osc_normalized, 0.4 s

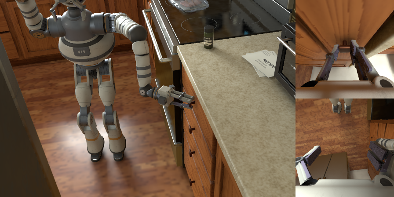R 278 40 382, 0 0 -100, 0 100 0, 120. L 506 566 44, 51 86 0, 0 0 100, 31. Camera 1687 491 946, -80 -7 -59, -3 100 -8

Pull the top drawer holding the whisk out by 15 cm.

[0.000, 0.000, 0.000, 0.000, 0.000, 0.000, -1.00, 0.065, -0.383, 0.000, 0.000, 0.000, 0.000, 0.64]
